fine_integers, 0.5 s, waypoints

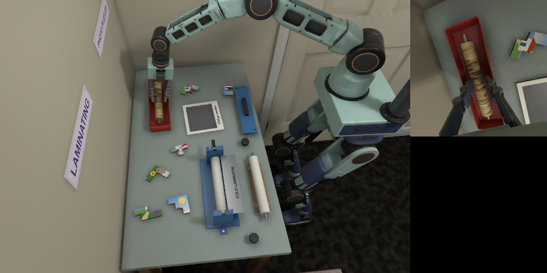R 722 -132 46, 18 1 -98, -98 -8 -18, 37. Base. Camera 544 708 925, -1 -58 -82, -100 4 -2
72182,-13226,4583,-22081,20358,-1861,3690,0,0,0

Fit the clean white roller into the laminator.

71735,-13263,8359,-22089,20365,-1843,3692,-1,-1,0
